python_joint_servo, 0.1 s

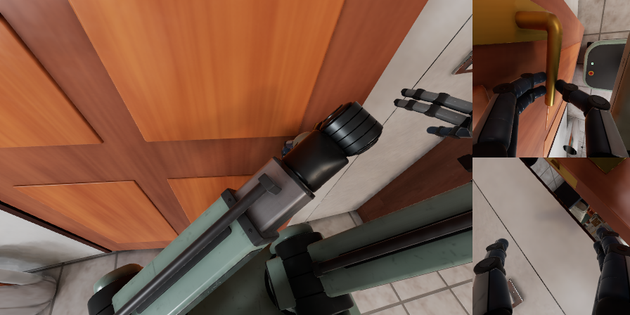R joints 90 130 18 70 -113 -105, 263 -482 1162, 87 11 -49, 23 78 58, 126, tips 0 -75 146, 12 74 147, -12 74 147. L joints -70 121 62 -23 -111 52, 287 -220 1027, 40 -1 -92, -91 13 -39, 11, tips 0 14 144, 12 -14 146, -12 -14 146. Torso joints 493. Camera 31 -17 1455, 58 -13 -80, -22 -97 0
right.servo_j([1.563, 2.262, 0.018, 1.226, -1.971, -1.829])
right.gripper.move(0.126)
right.move_thumb(0.000, -0.075, 0.146)
right.move_index(0.012, 0.074, 0.147)
right.move_middle(-0.012, 0.074, 0.147)
left.servo_j([-1.221, 2.114, 0.062, -0.404, -1.932, 0.914])
left.gripper.move(0.011)
left.move_thumb(0.000, 0.014, 0.144)
left.move_index(0.012, -0.014, 0.146)
left.move_middle(-0.012, -0.014, 0.146)
torso.move(0.493)

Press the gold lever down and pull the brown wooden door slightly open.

left.servo_j([-1.232, 2.110, 0.073, -0.435, -1.969, 0.886])
left.gripper.move(0.000)
left.move_thumb(0.000, -0.004, 0.136)
left.move_index(0.012, 0.003, 0.139)
left.move_middle(-0.012, 0.003, 0.140)
